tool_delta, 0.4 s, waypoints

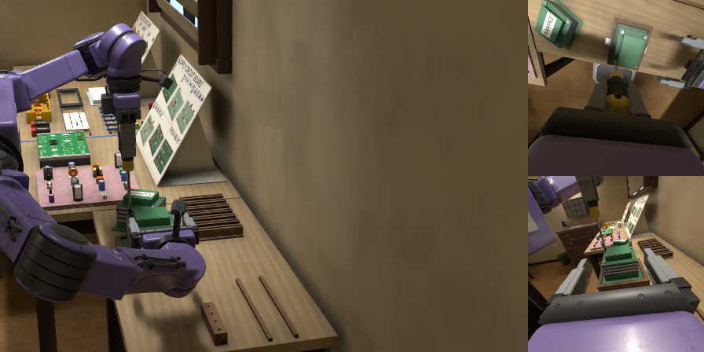R -194 669 1528, -27 0 96, 96 0 27, 94. L -272 556 1654, 0 100 0, 29 0 -96, 32. Base. Camera 1591, 1 35 94, 100 -2 0

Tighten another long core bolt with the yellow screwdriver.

R500500500 L501499502500500622468 B500500500
